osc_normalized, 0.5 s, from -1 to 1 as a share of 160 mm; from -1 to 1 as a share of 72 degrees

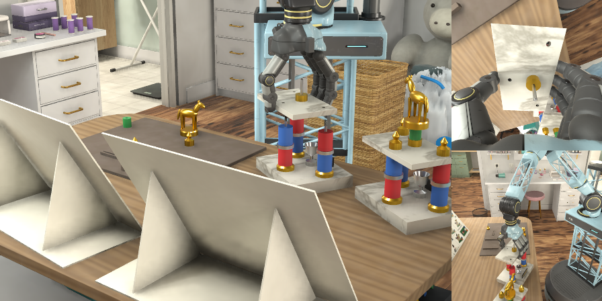R 707 -18 191, 0 0 -100, -48 88 0, 101, tips 0 -64 176, 30 60 178, 0 60 178, -30 60 178. Camera 2351 1 659, -94 -10 -34, -10 99 -2

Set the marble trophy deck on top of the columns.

[-0.004, 0.020, -0.062, 0.000, 0.000, 0.000, -0.13, 0.000, 0.000, 0.000, 0.000, 0.000, 0.000, 0.000, 0.000, 0.000, 0.000, 0.000, 0.000]
